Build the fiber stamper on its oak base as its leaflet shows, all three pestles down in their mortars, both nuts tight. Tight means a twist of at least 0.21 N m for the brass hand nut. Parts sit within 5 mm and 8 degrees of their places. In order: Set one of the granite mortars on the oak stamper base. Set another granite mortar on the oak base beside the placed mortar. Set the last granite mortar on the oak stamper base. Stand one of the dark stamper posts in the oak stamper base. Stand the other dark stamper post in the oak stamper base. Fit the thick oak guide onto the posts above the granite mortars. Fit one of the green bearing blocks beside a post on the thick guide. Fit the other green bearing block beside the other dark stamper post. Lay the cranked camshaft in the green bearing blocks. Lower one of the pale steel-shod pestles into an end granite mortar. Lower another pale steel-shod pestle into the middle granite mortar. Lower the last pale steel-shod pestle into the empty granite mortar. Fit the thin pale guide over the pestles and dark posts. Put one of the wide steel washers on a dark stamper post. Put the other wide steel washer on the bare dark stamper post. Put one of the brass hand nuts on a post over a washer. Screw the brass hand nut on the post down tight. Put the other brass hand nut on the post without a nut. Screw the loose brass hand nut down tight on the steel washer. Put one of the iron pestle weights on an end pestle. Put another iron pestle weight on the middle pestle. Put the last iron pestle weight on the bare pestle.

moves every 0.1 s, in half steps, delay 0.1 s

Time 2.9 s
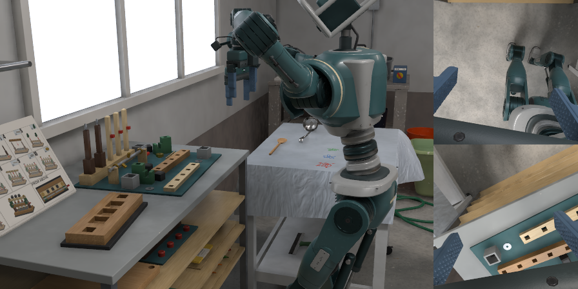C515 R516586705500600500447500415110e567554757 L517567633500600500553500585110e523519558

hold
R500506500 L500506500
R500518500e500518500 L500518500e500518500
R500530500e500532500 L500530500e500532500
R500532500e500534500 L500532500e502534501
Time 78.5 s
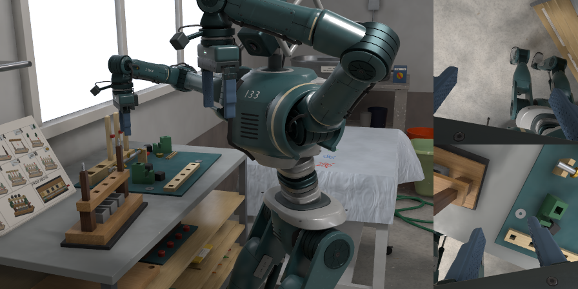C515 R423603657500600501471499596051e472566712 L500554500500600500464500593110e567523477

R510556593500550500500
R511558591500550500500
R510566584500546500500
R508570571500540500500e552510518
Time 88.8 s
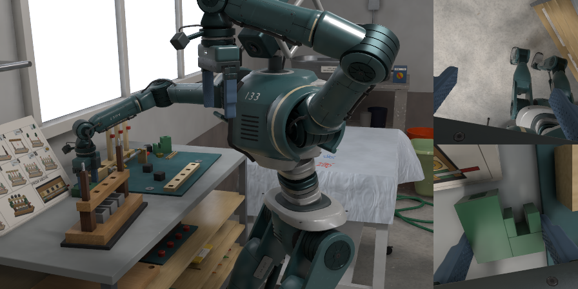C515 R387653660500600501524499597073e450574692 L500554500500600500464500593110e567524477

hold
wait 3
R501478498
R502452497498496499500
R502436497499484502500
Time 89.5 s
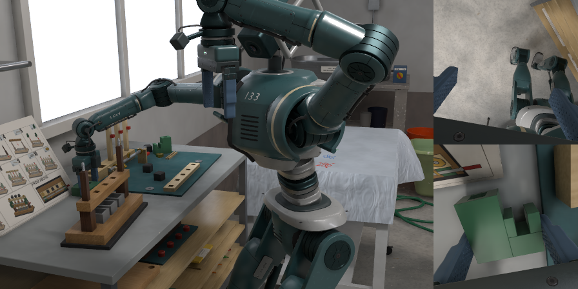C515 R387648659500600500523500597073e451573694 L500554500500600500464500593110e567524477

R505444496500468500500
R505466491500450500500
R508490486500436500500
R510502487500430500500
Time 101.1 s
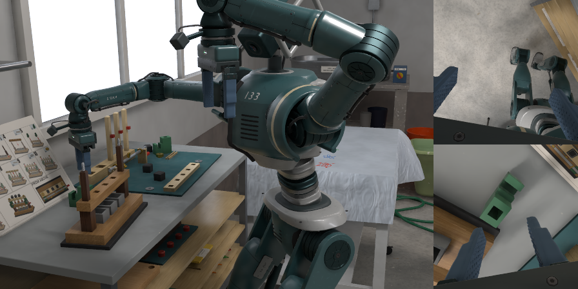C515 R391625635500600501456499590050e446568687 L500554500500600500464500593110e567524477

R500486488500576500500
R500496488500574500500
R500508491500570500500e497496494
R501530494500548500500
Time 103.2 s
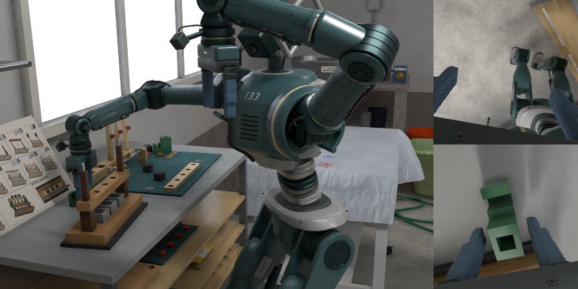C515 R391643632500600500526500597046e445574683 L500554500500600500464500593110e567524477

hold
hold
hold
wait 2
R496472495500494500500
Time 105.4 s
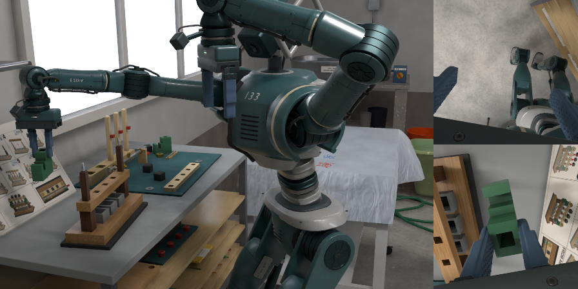C515 R379597585500600500400500491029e437555631 L500554500500600500464500593110e567524477

R547448453498424499500
R554448457498424499500
R561448461500422500500
R569448463500422500500
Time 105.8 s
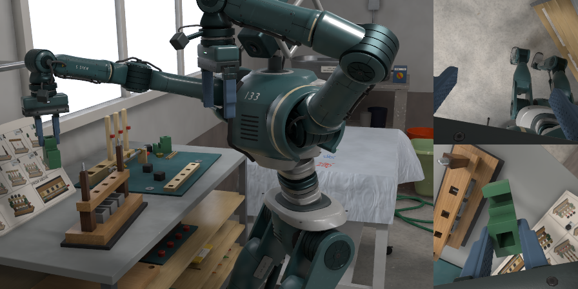C515 R388587576500600500417500444029e439551630 L500554500500600500464500593110e567524477

R577452465500424500500
R582466468500426500500e507470513
R582486473501430498500e506474515
R555516483501456498500e499496513
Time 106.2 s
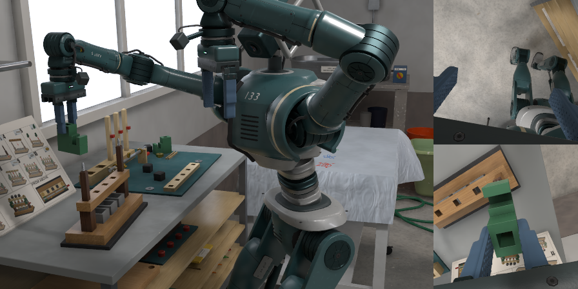C515 R407577568499600500468499405029e440544633 L500554500500600500464500593110e567524477

R523540492499482497500e493514512
R504536497499496497500
hold
hold
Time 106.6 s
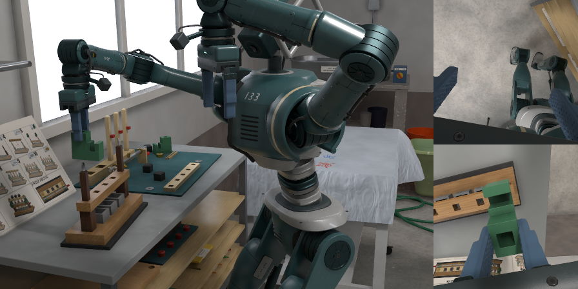C515 R412583566500600500483500402029e439546634 L500553500500600500464500593110e567524477

hold
R498504499499500497500
R498510499499500493500
R498520499499500493500
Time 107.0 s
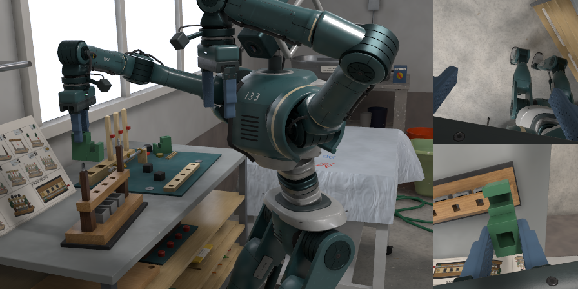C515 R412583566501600500482500402029e439546634 L500554500500600500464500593110e567524477

R499526497498500495500
R500530500
R500530500
R500524500
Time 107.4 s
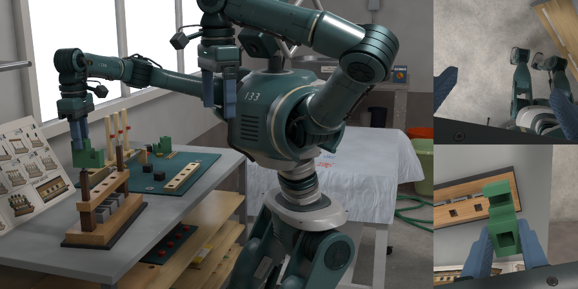C515 R412589566505600499482500402029e438550634 L500554500500600500464500593110e567524477

R500518500
R499510502
hold
R500500500
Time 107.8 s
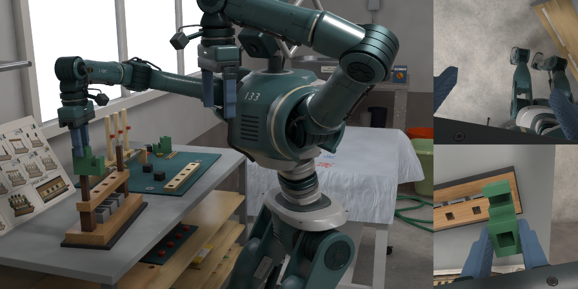C515 R412592566505600499482500402029e438551635 L500554500500600500464500593110e567524477

hold
R500502500
R500518500
R500538500
R500548500
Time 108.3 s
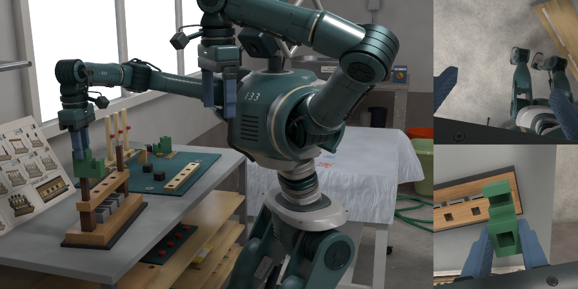C515 R412597566505600499483500402029e437553635 L500554500500600500464500593110e567524477

R500550500
R500550500
R500548500
R500540500
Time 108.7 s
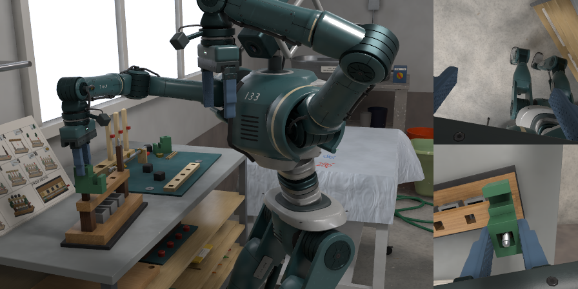C515 R412607566505600499482500402029e436559637 L500554500500600500464500593110e567524477

R500528500
R500514500
hold
hold
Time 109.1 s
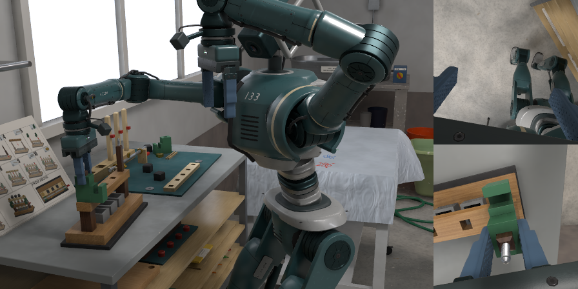C515 R412611566505600499482500402029e436560637 L500553500500600500464500593110e567524477

R500504500500500500514
R500504500500500500512
hold
hold
R500494500
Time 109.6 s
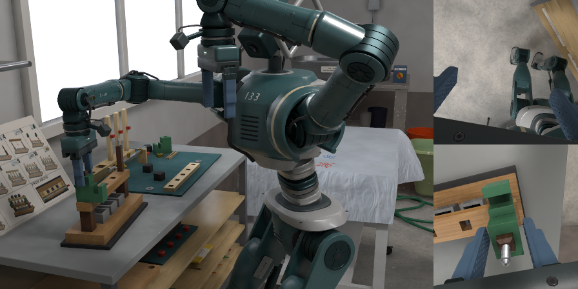C515 R412612566505600499482500402041e436561637 L500554500500600500464500593110e567524477

R500468500
R500438500
R500412500500502500500
R496406507500510500509
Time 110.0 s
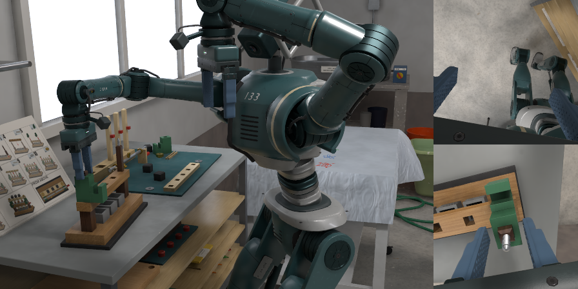C515 R412605566505600499482500402041e436558636 L500554500500600500464500593110e567524477

R480440523500534500500
R466484540502560501500
R459520553502574501500
R457536556501578503500
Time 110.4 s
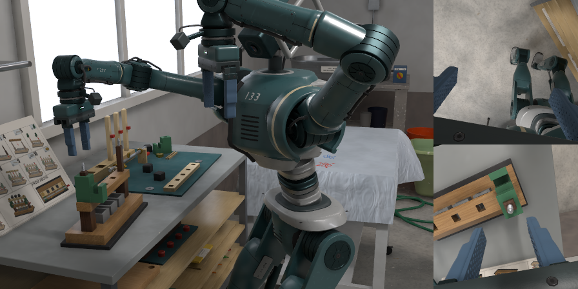C515 R408592570504600498459500409050e437552639 L500554500500600500464500593110e567524477

R455542555501578503500
R456544553502578501500
R458544554502578501500
R458544554503578502500e500510532
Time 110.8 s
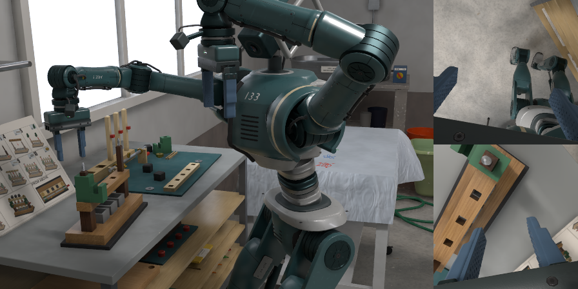C515 R397602584501600497412500453050e436556650 L500554500500600500464500593110e567524477

R458544554503578499500
R456542553503578499500
R457544556502578501500
R459540553502574501500
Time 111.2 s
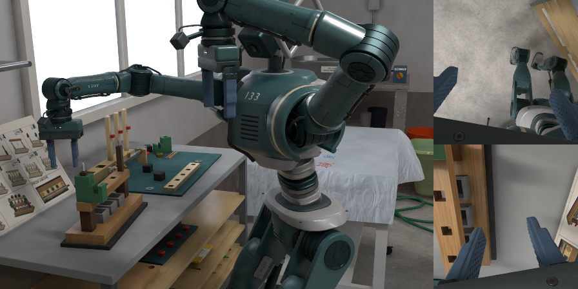C515 R388611596500600499401500510050e436560655 L500554500500600500464500593110e567524477

R467534543502562501500
R475524532502546501500
R487514518502524501500
hold
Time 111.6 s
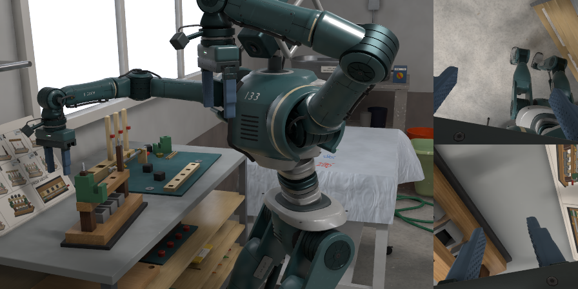C515 R382617604499600500412499548050e436562657 L500554500500600500464500593110e567524477

R500500500500500500500
hold
B500499499
B498497497
B494492492
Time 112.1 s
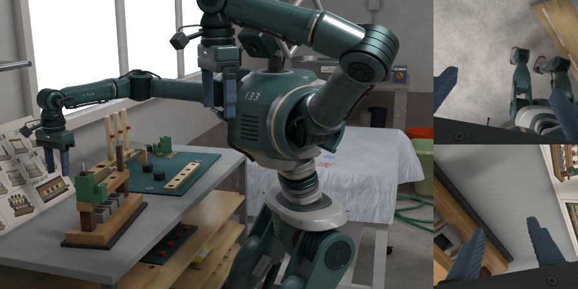C515 R381618605499600500414499551050e436562657 L500554500500600500464500593110e567524478

B490485486
B486479481
B483474477
B480471473
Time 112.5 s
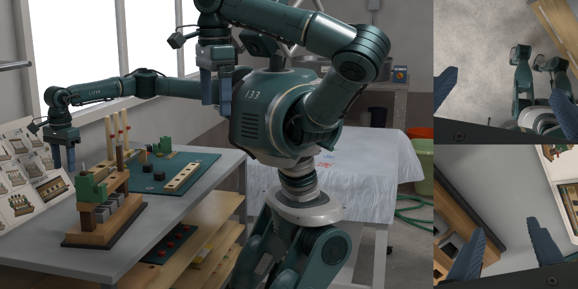C515 R383618618499600500416499554050e440562668 L498554508500600500468500595110e564524483

B478468470
B477466468
B477465468
B477466468
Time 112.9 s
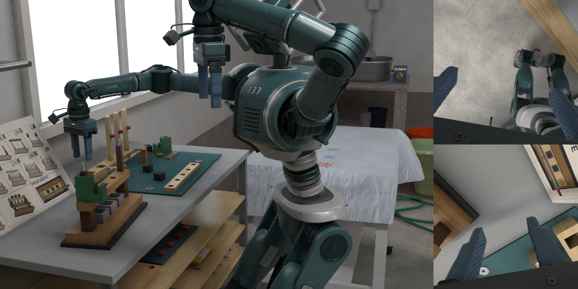C515 R390618648499600500421499561050e451562693 L495554529500600500477500597110e558524498

B478468470
B480471473
B483475476
B486479480
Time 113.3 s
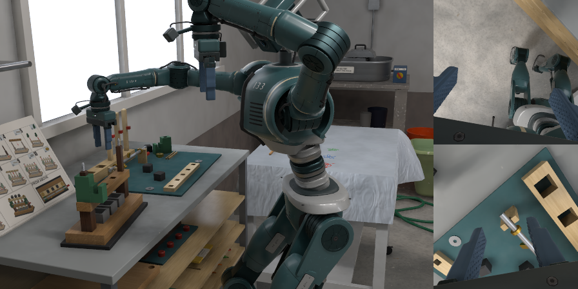C515 R400618678499600500427499568050e464562718 L493553550500600500485500599110e553524514

B490485486
B494491491
B498496496
B499496497
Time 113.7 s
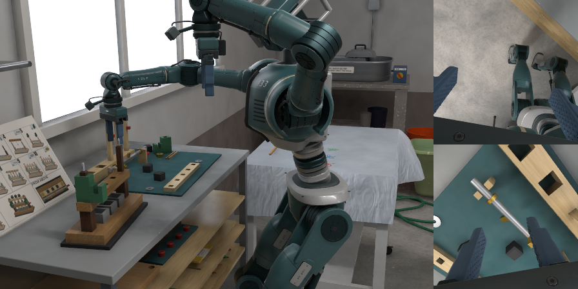C515 R406618693499600500430499571050e472562729 L493553561500600499490501600110e551524522

B498492494
B495485488
B493479483
B491475479
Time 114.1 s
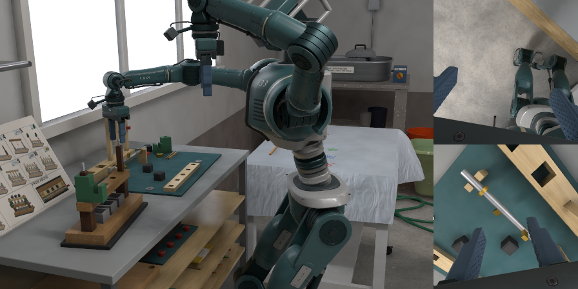C515 R407618699499600501431499573050e474562734 L492554565500600500492500600110e550524525

B490471477
B489468474
B488466472
B488465471
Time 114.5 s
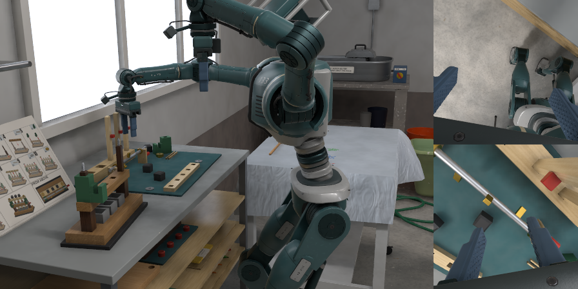C515 R415618722499600501437499577050e484562753 L490554583500600500499500600110e545524539

B488464471
B488465472
B488467473
B489470475
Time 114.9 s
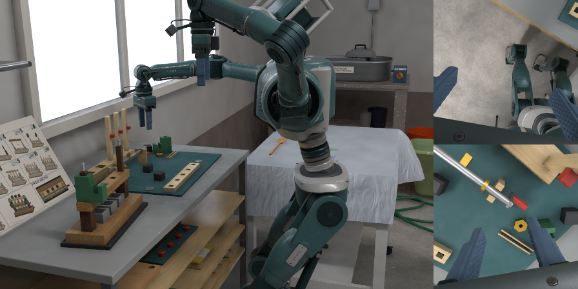C515 R428618754499600500445499583050e502562780 L489554608500600500509500600110e539524561

B491474478
B493478482
B495483486
B496488490
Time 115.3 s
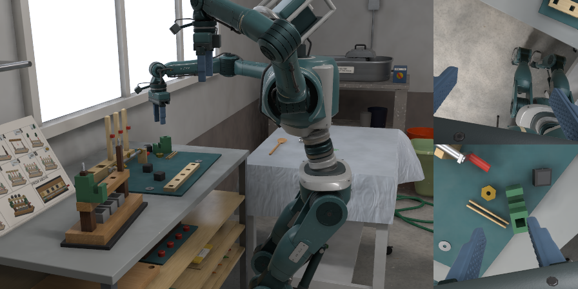C515 R438618773499600500450499587050e512562793 L490553624500600500515500599110e537524572

B498494495
hold
hold
hold
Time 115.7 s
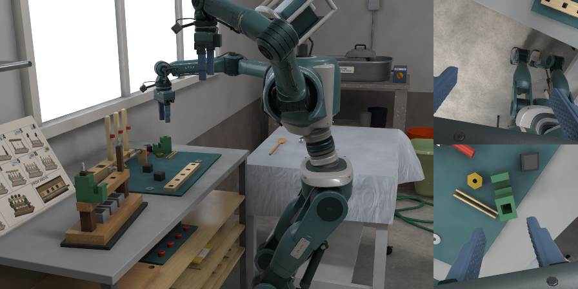C515 R440618777499600500451499587050e514562795 L490554627500600500516500599110e537524574

hold
R500504500
R499522502
R498542503
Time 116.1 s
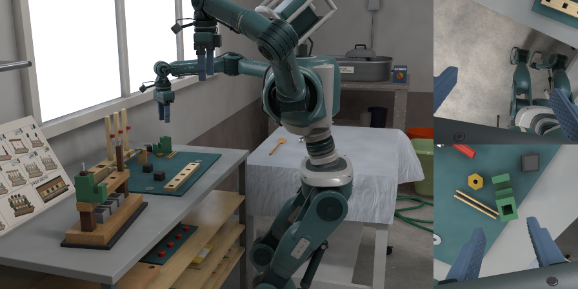C515 R440619777499600501451499587050e514563795 L490554627500600500516500599110e536524574

R498548503
R498542503
R499524502
hold
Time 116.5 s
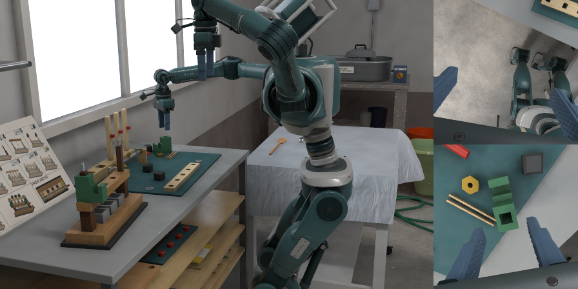C515 R440627778500600500451499587050e513567795 L490554627500600500516500599110e537524574

hold
hold
R500520500
R499542497499500497500
R501552498
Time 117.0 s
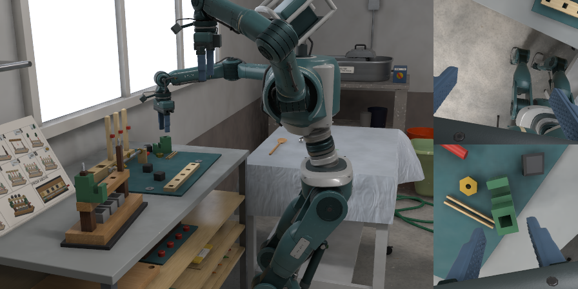C515 R440631778500600501451499587050e513569794 L490554627500600500516500599110e537524574

R500548500
R500538500
R500524500
R500512500
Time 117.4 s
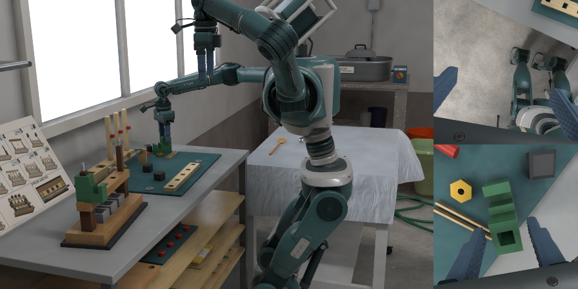C515 R440640777501600500451500587050e512573793 L490554627500600500516500599110e537524574

hold
hold
R501498498500500500469
hold
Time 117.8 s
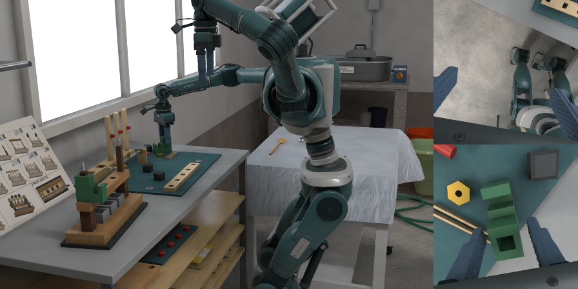C515 R440641777501600500451500587049e512573793 L490554627500600500516500599110e537524574

R500500500
hold
hold
hold
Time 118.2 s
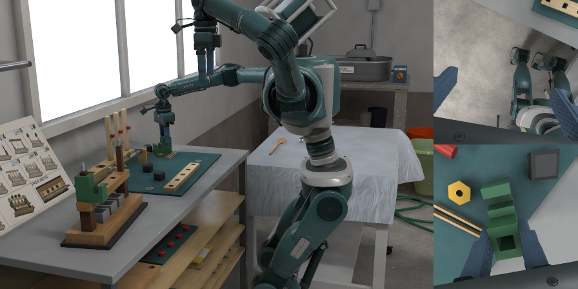C515 R440641777501600500451500587029e512573793 L490554627500600500516500599110e537524574

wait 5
R498502499
hold
hold
R500502500
R500496500
R500472496500494500500
R500442491500486500500
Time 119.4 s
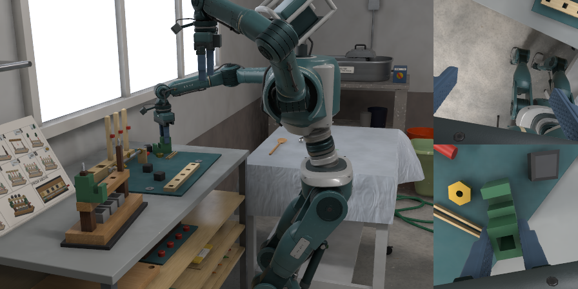C515 R440640777501600500451500587029e512572793 L490554627500600500516500599110e537524574

R506422478500464500500
R510414462500442500500
R510416453500428500500
R510422450498424499500
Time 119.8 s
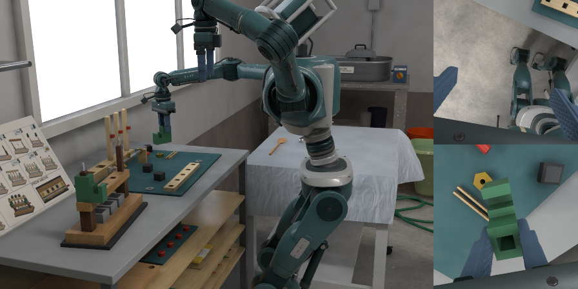C515 R441623771500600501425500567029e513564794 L490554627500600500516500599110e537524574

R511428449498424499500
R511428449500422500500
R511426449500422500500
R510426450500424500500
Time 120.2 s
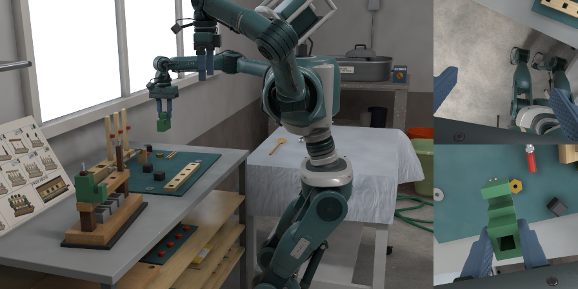C515 R443610761500600501402500521029e512559792 L490554627500600500516500599110e537524574

R511428449500422500500
R511428449498422499500e492462473
R510426450498424499500
R510428453500426500500
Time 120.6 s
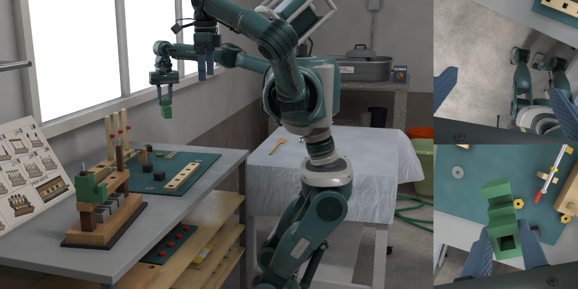C515 R445592749500600500409500458029e510550785 L490553627500600500516500599110e537524574

R509442459500438500500
R505458471500454500500
R502476485500474500500
hold
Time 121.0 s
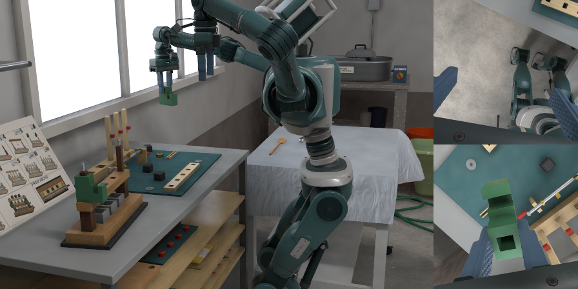C515 R447581742500600500433500426029e508546781 L490554627500600500516500599110e537524574

R500500500
hold
B500501501
B502505508
B504512521
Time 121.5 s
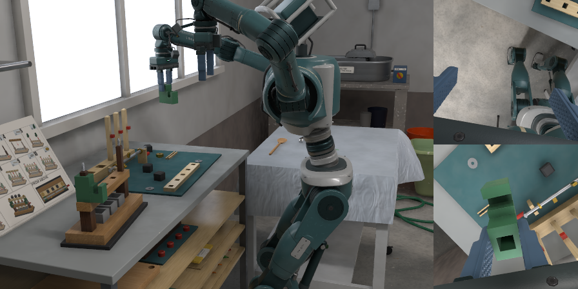C515 R447580741500600500436500424029e508545780 L490553627500600500516500599110e537524574

B506520535
B507527546
B508530552
B508530552
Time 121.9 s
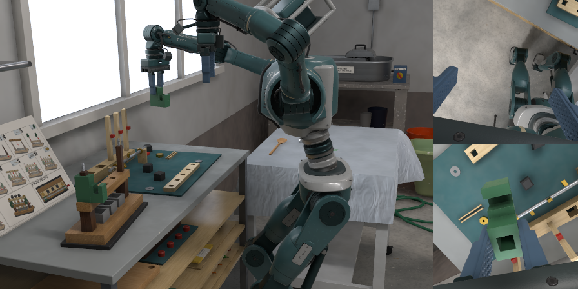C515 R438580717500600500445500417029e492546759 L494554608500600500505500600110e548524559

B507528548
B506523540
B505516528
B502507513
